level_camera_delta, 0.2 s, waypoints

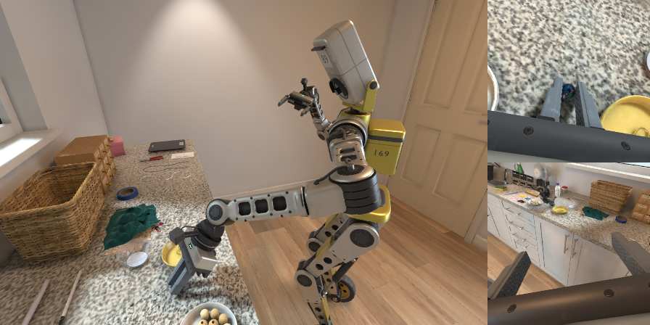R 219 217 1099, -60 24 -77, -80 -30 53, 110. L -174 487 385, -57 77 -29, -46 0 89, 18. Camera 507, -1 41 91, 100 2 0

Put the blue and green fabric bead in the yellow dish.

R500500500 L500479509500501500493
